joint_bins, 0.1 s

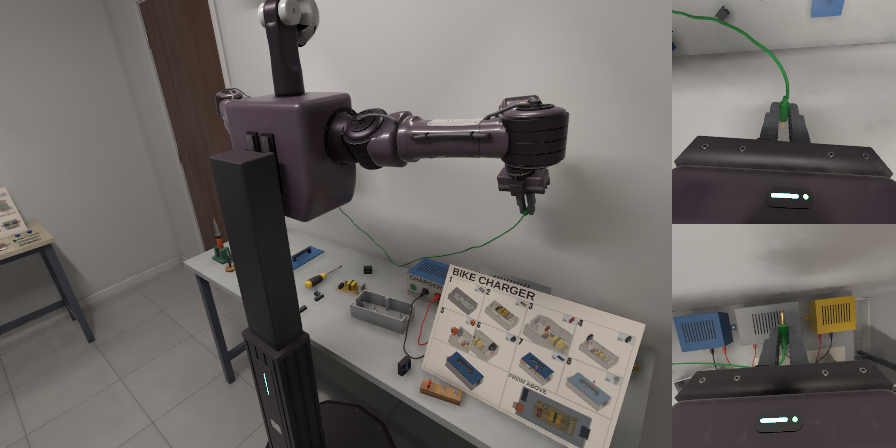R joints 125 85 -125 113 -73 -12 -64, 471 -424 1168, 35 -10 -93, -2 -99 10, 11. L joints 116 70 -117 122 -72 -11 133, 472 299 1169, 34 4 -94, 11 99 8, 12. Torso joints 925. Base. Camera -530 -716 1586, 63 66 -41, 69 -72 -9

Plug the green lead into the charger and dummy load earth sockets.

128 127 128 127 128 128 128 0 128 128 128 127 128 128 128 0 128 124 107 129
